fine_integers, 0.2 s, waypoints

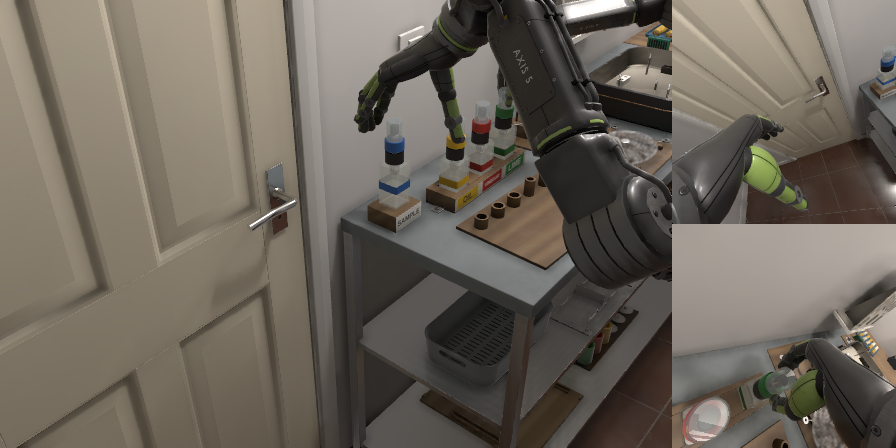R 568 -400 185, 2 0 -100, 47 -88 1, 38, tips 15 20 124, 23 74 125, 6 74 125, -10 42 58, -22 41 52. L 462 338 443, 0 0 -100, -100 0 0, 96, tips 15 12 123, 21 -106 124, 4 -106 125, -13 -107 122, -28 -104 102. Base. Camera 117 1093 831, 45 -71 -54, -86 -51 -4
56774,-39954,18511,30410,7569,334,3841,1452,2030,12394,2290,7375,12500,614,7366,12493,-1033,4183,5777,-2202,4137,5241,46208,33800,44256,22196,-22167,-3,9600,1503,1200,12308,2109,-10565,12424,401,-10618,12530,-1253,-10691,12154,-2813,-10436,10223,0,0,0

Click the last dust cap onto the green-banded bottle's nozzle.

56645,-39964,20371,30412,7568,341,4495,1454,1550,12395,2324,7784,12500,614,7828,12493,-1035,4106,6309,-2101,3982,5682,46193,33811,44262,22187,-22159,1,9600,1503,1200,12308,2109,-10565,12424,401,-10618,12530,-1253,-10691,12154,-2813,-10436,10223,-4,-4,1
